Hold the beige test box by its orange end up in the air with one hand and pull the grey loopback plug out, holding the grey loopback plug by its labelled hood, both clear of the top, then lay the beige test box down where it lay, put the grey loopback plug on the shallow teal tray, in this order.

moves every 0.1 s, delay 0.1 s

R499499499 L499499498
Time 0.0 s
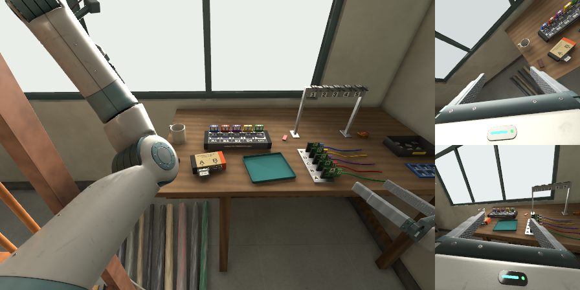C536 R605601348462508592590528534128e666528250 L420551407491573568585540467128e469567329

R496500502500499499500 L502501499
R491502506500498498500 L507504500500501499500e501506499
R483505514500495497500 L516509502500502497500e502511498
R474509522499492496500 L524514503501502496500e503520496
R465513532498489494500 L531519504501503495500e501527495
R456516540498486492500 L535521505501503495500e497530495
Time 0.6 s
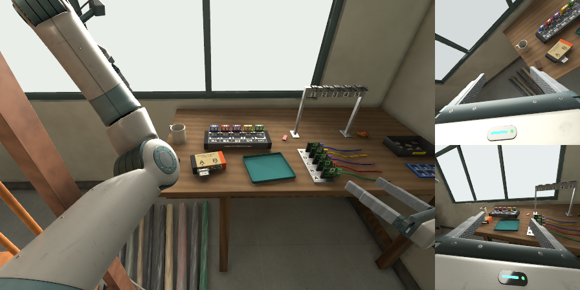C536 R600603353457509590588526539128e668535253 L426554408494573568586538466128e470572328

R450519545498485490500 L537522505501504494500e494531495
R446520547498484490500 L537522505500504494500e493532494
R445521548497483490500 L537522504501504494500e492531494
R444521548497483490500 L537522504501504494500e491531493
R445521548497483489500e482585539 L537522504501504494500e491529493
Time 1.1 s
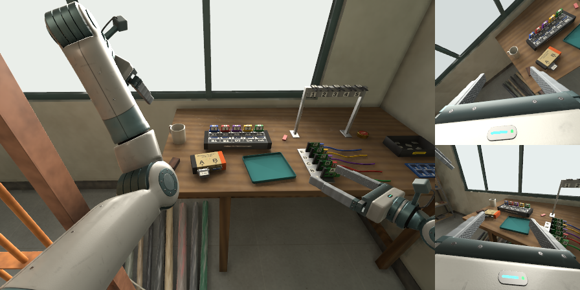C536 R581611371441518579581517556128e668561262 L440563410502573569587533463128e467585325

R446520548497483489500e473589541 L537522505500504494500e490527493
R446520547498483490500 L537522505500504494500e489525493
R447521547498483490500 L537522504500504494500e488525493
R448522548498484490500 L537522504501504493500e487525492
R446521548497483489500 L535524504501504493500e489524492
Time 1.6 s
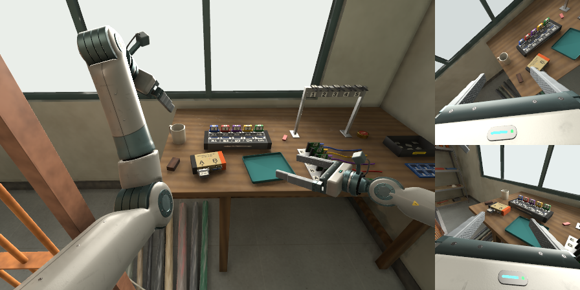C536 R560621390428529563568508573128e654593280 L455572413510572569587527459128e462595322

R443521548497483489500 L533524505501504493500e497521491
R440520548498483488500 L530525505500504493500e498520491
R440520548498483489500 L529524505500504493500e500518491
R442521548498483489500 L530523505501504493500e505516491
R443521547498484489500 L531523505501503494500e506516491
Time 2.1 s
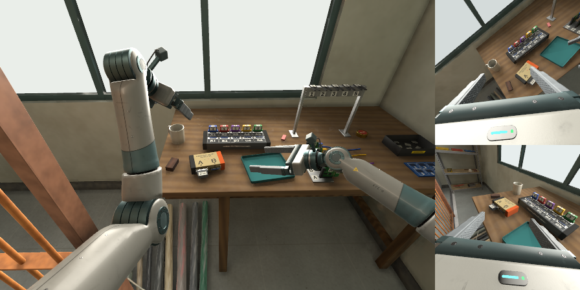C536 R539630410420541544550503587128e627605308 L469581415519570568587520455128e460603319

R445520547498484488500 L534522505501504494500e503515491
R452519544498485489500 L538522504501504494500e505513492
R457517540498487490500 L536524504500504494500
R463514532499489491500 L532520504500503494500
R472510524499492493500 L528515503501503495500
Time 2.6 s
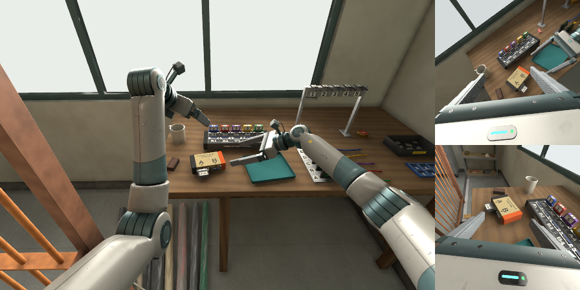C537 R521638427419553525530501595128e598599331 L484590417528568568586514451128e465608315

R483506515500495495500 L522508501
R494503507 L516504499
R499501502 L508501499
R500499500500500499500
L499499499
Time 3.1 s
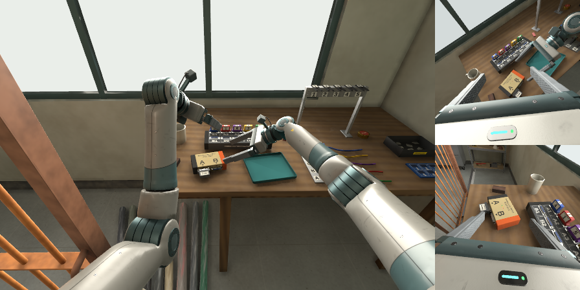C537 R517641433420557520524500597128e588595336 L492593418532567568585511449128e468609313

R497499499 L497499499
hold
hold
hold
hold
hold
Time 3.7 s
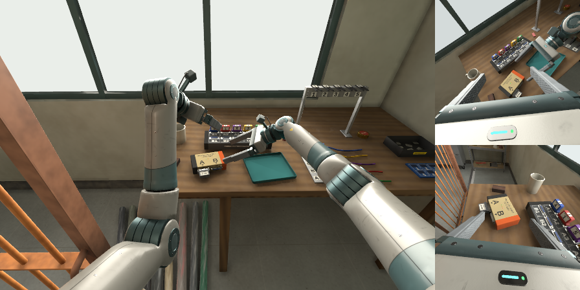C537 R516641433420557519524500597128e587594336 L492593418532567568585511449128e468609313

R498497496 L498498497
hold
R499497496
L499498498
hold
hold
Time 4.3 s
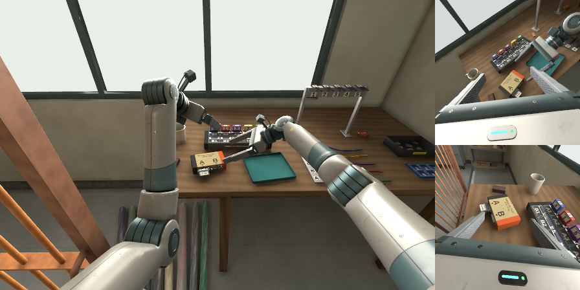C537 R516641432420557519524500597128e588595336 L491593418532567568585511449128e468609313

R497504499
R494512499
R488525501
R482535502
R478537501
